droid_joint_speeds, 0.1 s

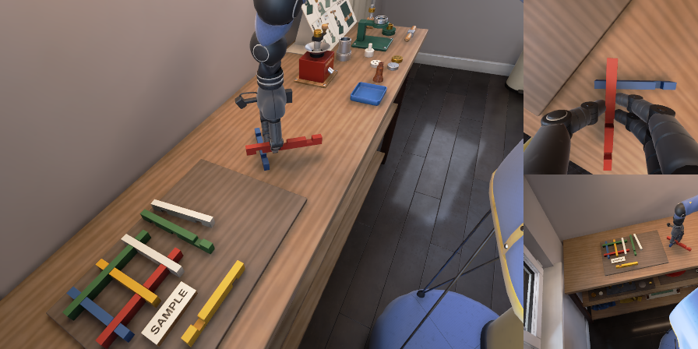R joints 125 29 -128 119 -60 15 -124, 674 -143 70, 3 -2 -100, 46 -89 3, 10, tips 0 -18 176, 15 14 178, -15 15 178. Torso joints 591. Camera 438 446 590, 31 -63 -71, -93 -35 -9

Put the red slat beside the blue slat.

[-0.14, 0.08, 0.15, 0.02, -0.15, -0.10, -0.02, 1.00, 0.000, 0.000, 0.000, 0.000, 0.000, 0.000, 0.000, 0.000, 0.000, 0.001]
